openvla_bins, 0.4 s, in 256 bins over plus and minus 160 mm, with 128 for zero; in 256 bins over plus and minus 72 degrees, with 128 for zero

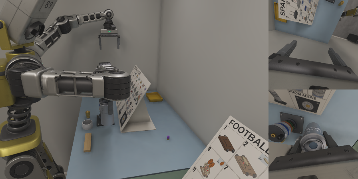R -138 100 878, -1 93 36, 58 30 -76, 66. L -170 -289 1197, -1 94 35, -97 8 -23, 110. Base. Camera 1397, 1 -93 -35

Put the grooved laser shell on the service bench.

128 165 140 128 146 135 129 128 128 128 128 128 128 255 128 128 128
